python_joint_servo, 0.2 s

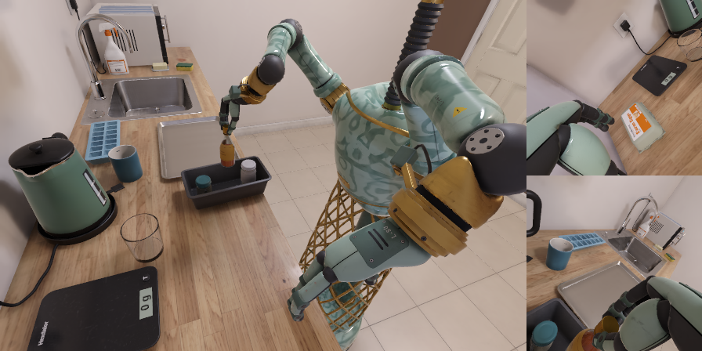R joints 141 21 60 101 -80 -98 143, 420 -151 227, 25 6 -97, 26 -97 1, 14, tips 14 23 105, 17 50 106, 4 50 105. L joints 149 -11 -66 90 -113 71 110, 406 333 278, 0 0 -100, -100 0 0, 81, tips 13 10 103, 18 -89 104, 3 -89 105. Torso joints 730. Camera 545 436 563, -29 -72 -64, -94 33 5
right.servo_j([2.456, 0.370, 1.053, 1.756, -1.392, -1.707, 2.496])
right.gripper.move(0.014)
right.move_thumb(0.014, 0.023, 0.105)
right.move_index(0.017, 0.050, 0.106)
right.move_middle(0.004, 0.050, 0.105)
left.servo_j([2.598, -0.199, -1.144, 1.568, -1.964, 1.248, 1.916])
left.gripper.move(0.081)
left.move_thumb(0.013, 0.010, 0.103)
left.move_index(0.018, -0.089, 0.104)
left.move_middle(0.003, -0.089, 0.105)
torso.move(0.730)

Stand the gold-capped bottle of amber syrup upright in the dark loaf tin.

right.servo_j([2.457, 0.369, 1.054, 1.757, -1.391, -1.707, 2.497])
right.gripper.move(0.000)
right.move_thumb(0.016, 0.039, 0.101)
right.move_index(0.016, 0.038, 0.102)
right.move_middle(0.004, 0.045, 0.103)
left.servo_j([2.599, -0.199, -1.144, 1.569, -1.964, 1.248, 1.915])
